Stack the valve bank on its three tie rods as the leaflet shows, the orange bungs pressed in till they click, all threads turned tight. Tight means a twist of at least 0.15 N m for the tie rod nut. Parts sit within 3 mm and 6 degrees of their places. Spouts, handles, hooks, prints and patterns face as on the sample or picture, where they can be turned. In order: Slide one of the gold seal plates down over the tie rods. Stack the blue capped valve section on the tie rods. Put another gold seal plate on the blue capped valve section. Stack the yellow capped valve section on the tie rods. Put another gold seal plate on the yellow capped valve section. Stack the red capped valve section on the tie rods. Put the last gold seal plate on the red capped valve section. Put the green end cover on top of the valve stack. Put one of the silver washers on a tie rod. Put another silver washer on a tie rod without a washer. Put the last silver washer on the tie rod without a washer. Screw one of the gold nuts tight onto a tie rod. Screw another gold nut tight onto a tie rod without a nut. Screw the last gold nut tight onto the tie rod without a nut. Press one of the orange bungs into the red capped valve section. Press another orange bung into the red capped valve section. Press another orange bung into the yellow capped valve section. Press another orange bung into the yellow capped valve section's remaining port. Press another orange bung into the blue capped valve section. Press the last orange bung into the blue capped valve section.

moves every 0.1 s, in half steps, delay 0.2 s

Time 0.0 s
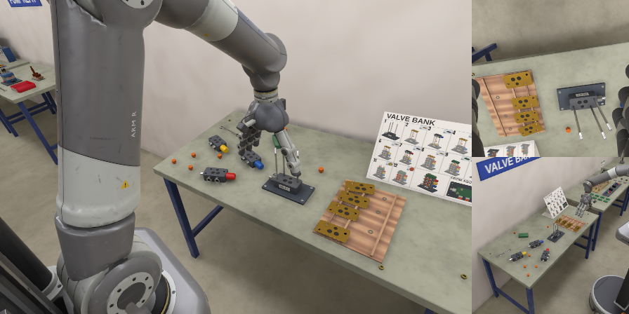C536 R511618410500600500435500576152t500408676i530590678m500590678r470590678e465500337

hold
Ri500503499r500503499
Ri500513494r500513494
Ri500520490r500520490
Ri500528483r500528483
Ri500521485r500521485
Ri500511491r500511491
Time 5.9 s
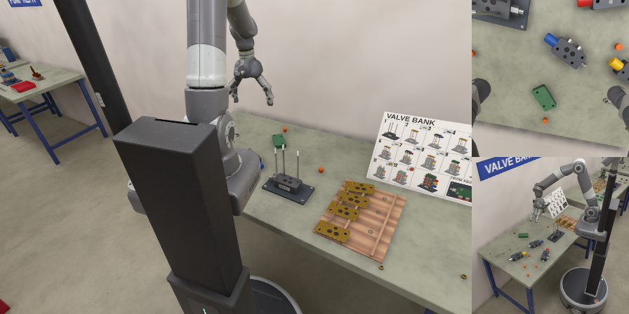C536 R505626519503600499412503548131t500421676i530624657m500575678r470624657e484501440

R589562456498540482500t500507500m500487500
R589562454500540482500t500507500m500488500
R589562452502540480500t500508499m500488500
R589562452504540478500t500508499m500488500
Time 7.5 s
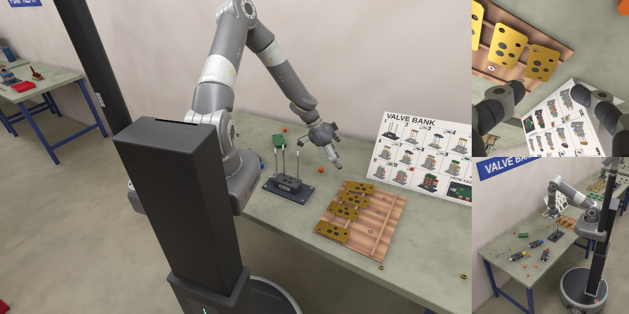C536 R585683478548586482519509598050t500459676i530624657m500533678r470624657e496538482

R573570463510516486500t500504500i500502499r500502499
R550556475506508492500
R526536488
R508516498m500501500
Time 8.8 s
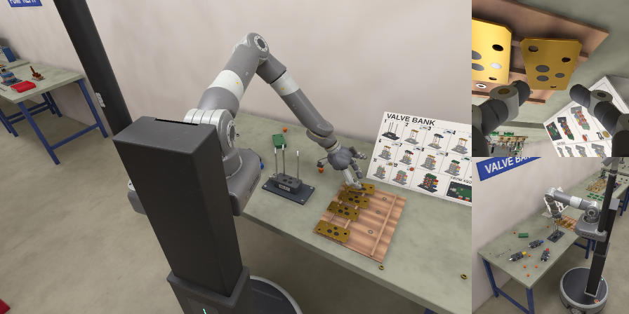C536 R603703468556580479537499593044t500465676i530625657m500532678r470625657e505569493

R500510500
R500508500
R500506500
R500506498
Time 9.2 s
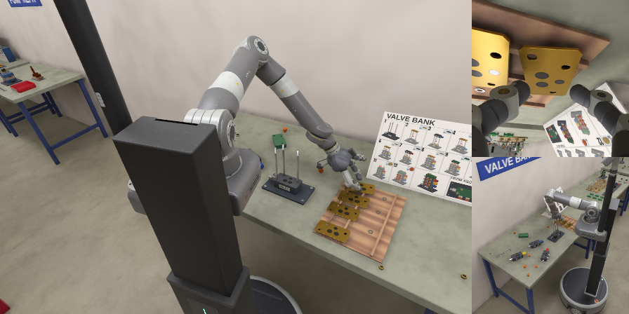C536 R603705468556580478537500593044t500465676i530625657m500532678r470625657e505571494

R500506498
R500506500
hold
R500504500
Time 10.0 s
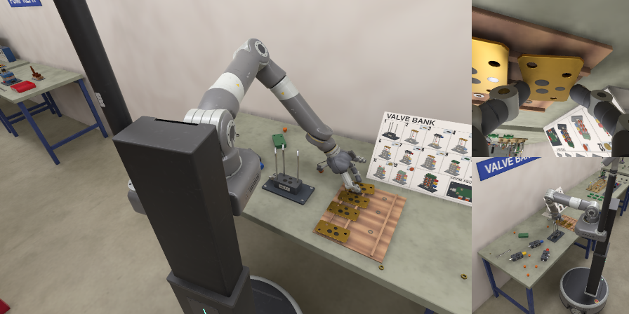C536 R603707468556580478537500593044t500465676i530625657m500532678r470625657e505573494

R500506502
R500508502
R500500500
hold
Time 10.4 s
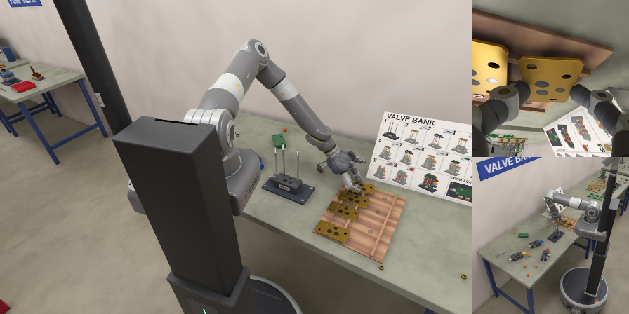C536 R603708468556580478537500593044t500465676i530625657m500532678r470625657e505574494

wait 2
Rt500500501
hold
Rt500504500m500495500
R500500500t500505500
R502498502t500506500
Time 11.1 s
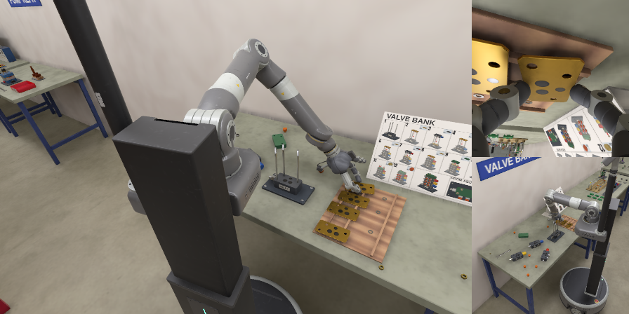C536 R603708468556580478537500593044t500465676i530625657m500533678r470625657e505574494

Rm500495500
R500500500t500505500m500495500
Rt500505500m500499500
Rt500502500
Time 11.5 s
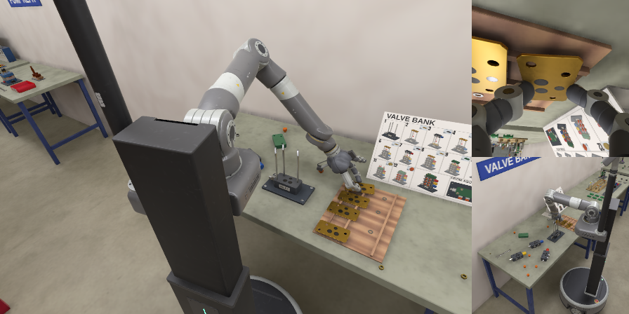C536 R603707468556580478537500593035t500470676i530625657m500528678r470625657e505573494

Rt500505498i500499501m500491497r500499501
Rt500509497i500495504m500483495r500495504
Rt500513496i500491508m500478493r500491508
hold
Rt500511496i500492506m500481494r500492506
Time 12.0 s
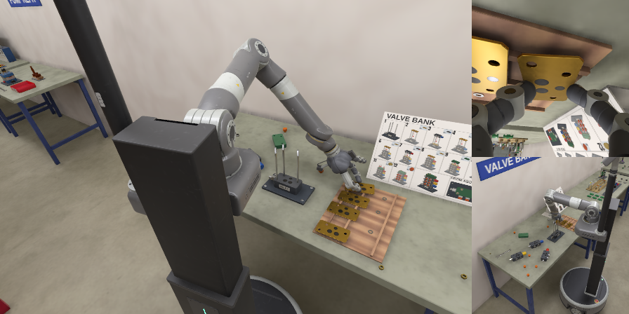C536 R603707468556580478537500593034t500471676i530622660m500529679r470622660e505573494

Rt500507497i500492506m500487496r500492506
R500500500t500506498i500492506m500489497r500492506
R500492500i500492505r500492505
R500480500t500508498i500496502m500487496r500496502
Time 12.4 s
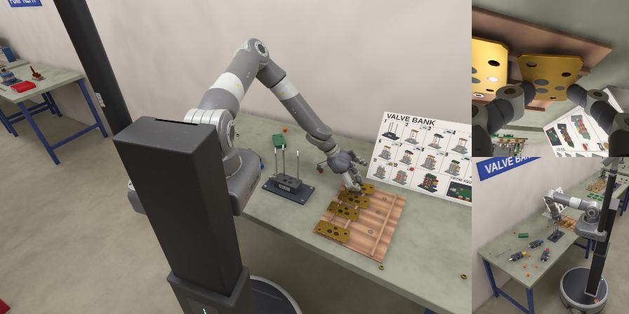C536 R603707468556580479537499593034t500471676i530612667m500529678r470612667e505573494

R498464500t500507498i500499501m500488497r500499501
R490446500t500506498i500496502m500489497r500496502
R472420504500504500500t500507498m500488497
R454402509500508500500t500508498i500498501m500486496r500498501
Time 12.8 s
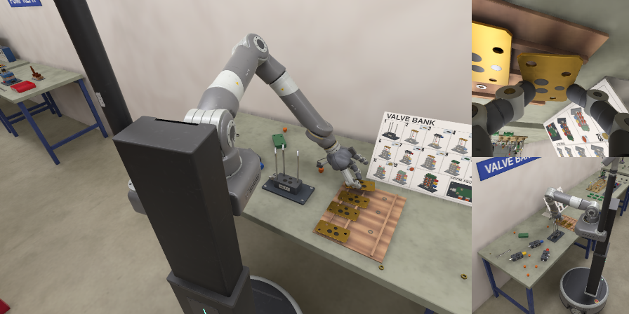C536 R602702468556580479536499593034t500471676i530607671m500528679r470607671e504569493

R438396511500510500500t500510497i500497501m500484495r500497501
R430398511500510500500t500511497i500497501m500483494r500497501
R424400513498512500500t500512496i500496502m500481493
R418406513498514500500t500514496i500495502m500479493r500496502
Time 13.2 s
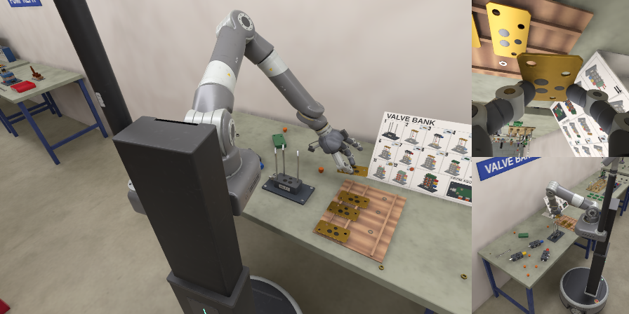C536 R591680470555580476541499591034t500471676i530601674m500528679r470601674e494550490

R412412516498512500500r500495502
R406418516498512500500
R400426516498514500500i500498501
R394438518498514500500
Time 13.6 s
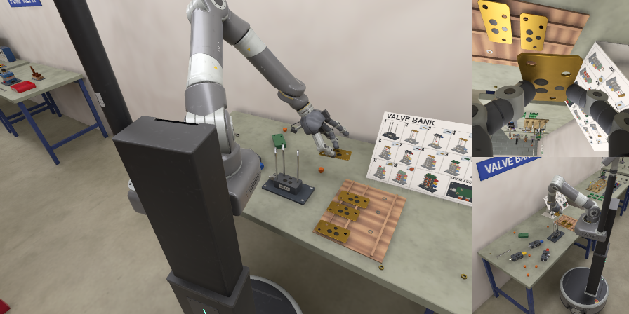C536 R573660473552580472549499587034t500471676i530596676m500528679r470596676e476531481

R386456520498512500500
R382474520498512500500
R384496518498510500500
R398514518498508500500
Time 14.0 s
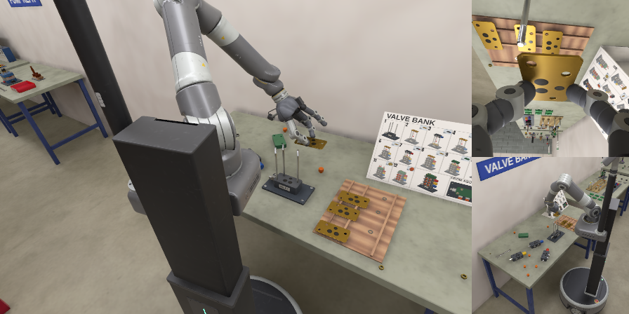C536 R549648477549581468556499583034t500471676i530594676m500528679r470594676e457520470

R436522511
R472520504
hold
R500502500
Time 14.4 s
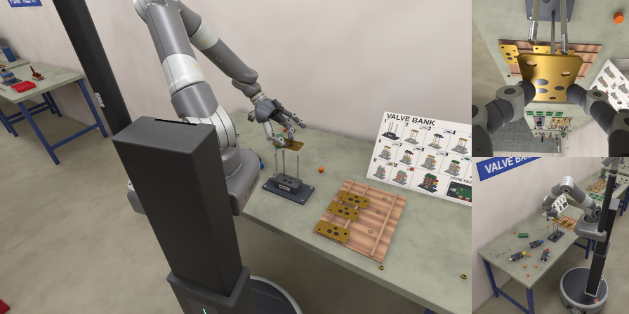C536 R531651480548580465560499580034t500471676i530594677m500528679r470594676e445521466

hold
hold
R500506502
R498512502502502502500
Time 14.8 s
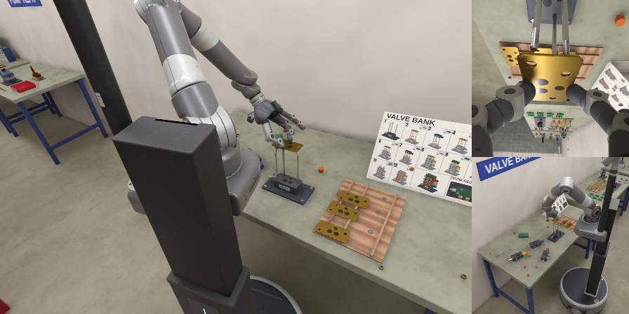C536 R530652480548580464560499580034t500471676i530594677m500528679r470594676e444522467

R498512502
R498510502
R500508500
R502506500
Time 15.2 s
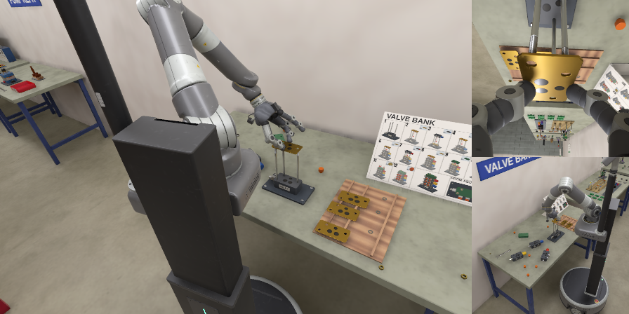C536 R530654480547581465561499579034t500471676i530594677m500528679r470594676e445522468

R504504498
R504502498
R500504498
R498504500
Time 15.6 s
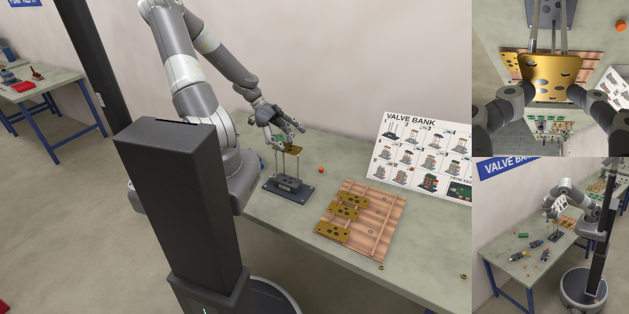C536 R530656480547581465561499579034t500471676i530594677m500528679r470594676e445524469

R500506500
R500506500
R500504500
hold
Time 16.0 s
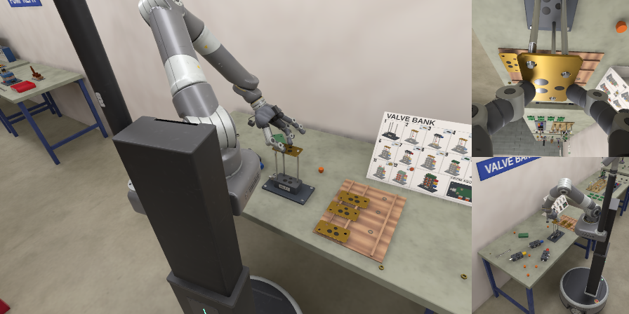C536 R530657480547581465561499579034t500471676i530594677m500528679r470594676e445524470

hold
R498498500500498502500
R496502502
R498524500
R500548500
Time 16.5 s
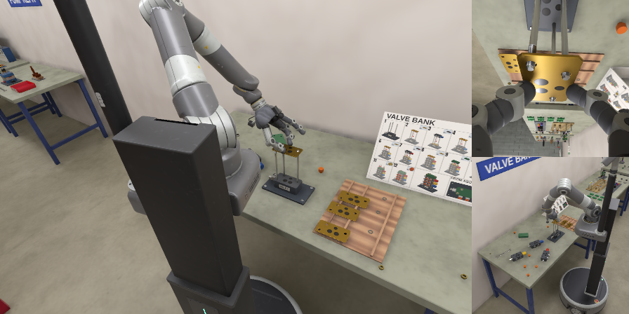C536 R530657480547581465560500580034t500471676i530594677m500528679r470594676e446524470

R500570502
R500584502
R498590500
R498588500502498502500
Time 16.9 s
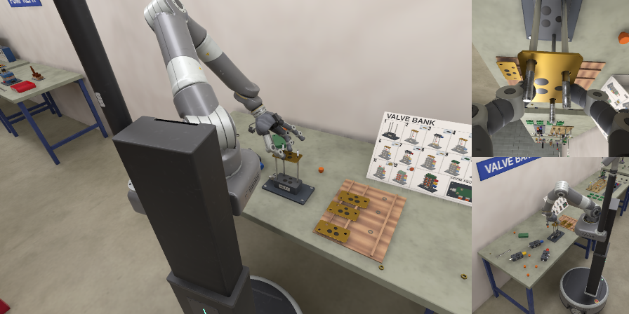C536 R530667480547581465560500580034t500471676i530594677m500528679r470594676e446532477

R498584500
R500576500
R498556500
R498534500
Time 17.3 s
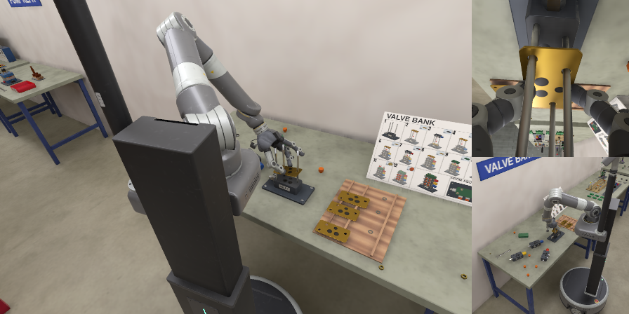C536 R530687480546581465560500580034t500471676i530594677m500528679r470594676e448547488

R500520500
R500510500
hold
hold
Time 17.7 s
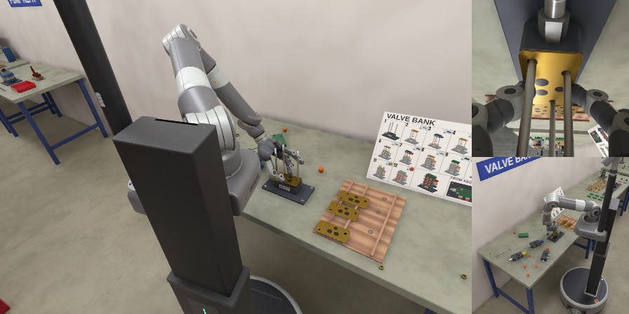C536 R530697480546582465560500580034t500471676i530594677m500528679r470594676e449555492

hold
R500500500t500510498m500484496
Rt500494504i500499501m500500502r500499501
Rt500465507i500498501m500527505r500497501
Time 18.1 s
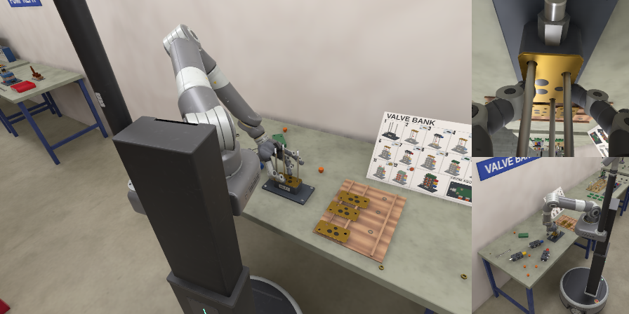C536 R530697480546582466560500580034t500471676i530594677m500528679r470594676e449555492

Rt500446502i500497501m500548503
Rt500447498i500497501m500555497r500497501
Rt500462493m500534496
Rt500482495m500520495
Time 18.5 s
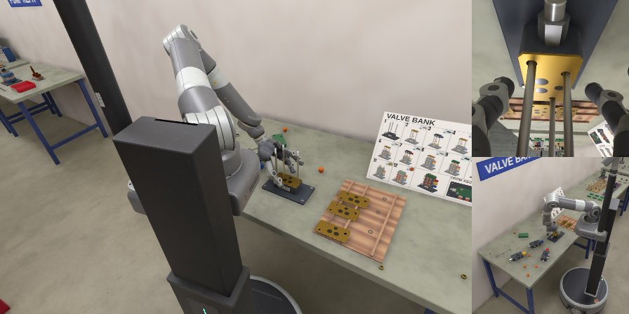C536 R530697480546582466560500580103t500435683i530592678m500562684r470591677e449555492

Rt500490496
Rt500494497
R500490500t500505498i500491500m500493499r500491500
R500472500t500510499i500488500m500489499r500487500
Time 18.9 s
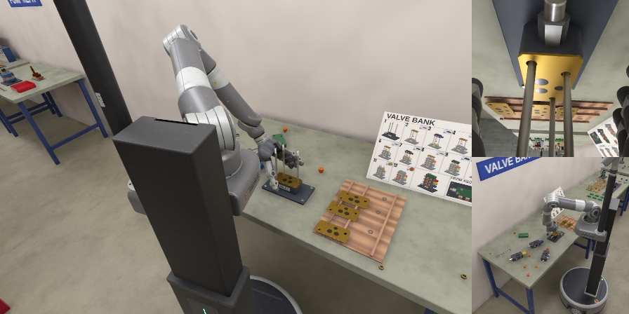C536 R530697480546582466560500580152t500410677i530591678m500589679r470591678e449555492

R498454504t500511500i500489500m500490500r500488500
R492442512502502500500t500509500i500489500m500490500r500489500
R477446536508506504500t500508500i500489500m500489500r500488500
R457460569518512512500t500507500i500489500m500489500r500488500
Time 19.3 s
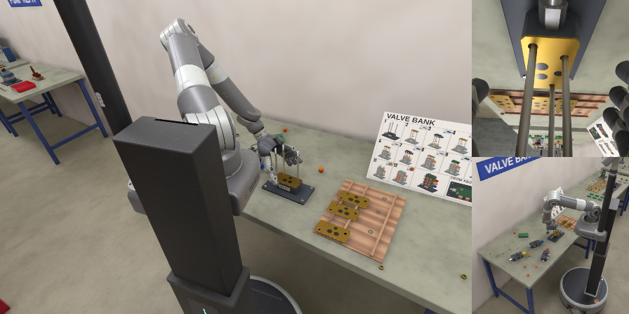C536 R530690481546582466560500580136t500419676i530578678m500578678r470577678e448550489

R446476591524516516500t500507500i500489500m500489500r500488500
R442490597526520520500t500507499i500489500m500489500r500488500
R440502597528520522500t500507499i500489500m500489500r500489500
R442510599528520524500t500508499i500490500m500490500r500495500
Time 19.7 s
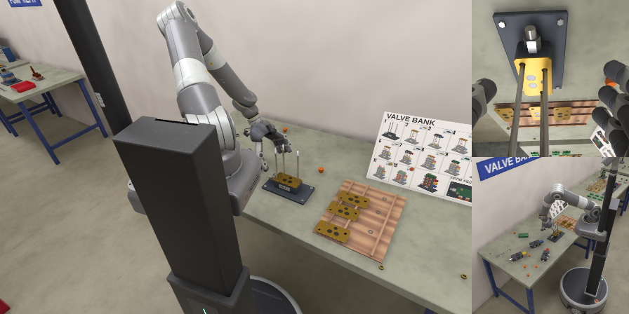C536 R519682497536590475568494573114t500428677i530564678m500564678r470562678e451537483

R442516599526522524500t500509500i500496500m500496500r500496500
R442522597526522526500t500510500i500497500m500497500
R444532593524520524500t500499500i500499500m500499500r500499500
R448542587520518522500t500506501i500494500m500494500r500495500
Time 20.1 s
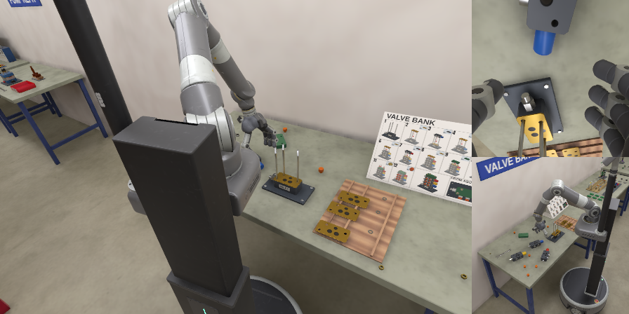C536 R506685519517598489580493560095t500436676i530554678m500555678r470554678e461534482

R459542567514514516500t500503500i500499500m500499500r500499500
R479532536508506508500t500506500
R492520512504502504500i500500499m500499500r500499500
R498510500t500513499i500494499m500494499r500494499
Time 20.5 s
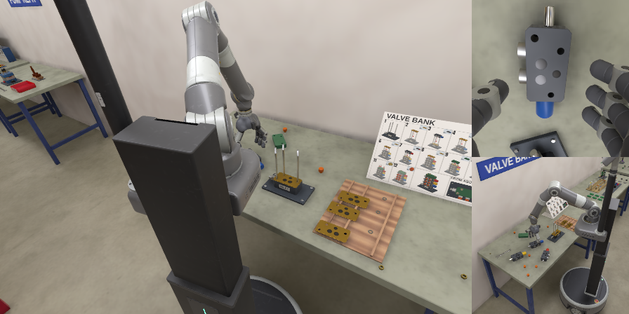C536 R495693536504600500587497549087t500441676i530551678m500552678r470551678e468540487

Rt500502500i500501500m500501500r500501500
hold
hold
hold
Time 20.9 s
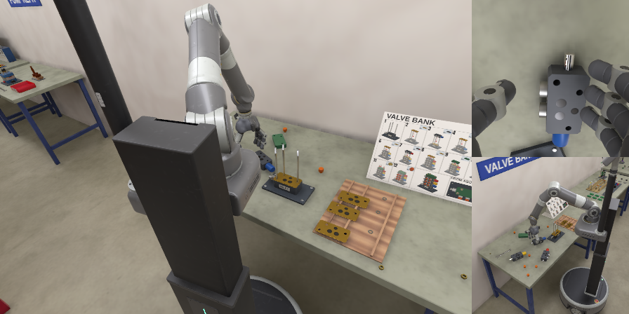C536 R495694536503600501587497549079t500448676i530550678m500550678r470550678e470542488

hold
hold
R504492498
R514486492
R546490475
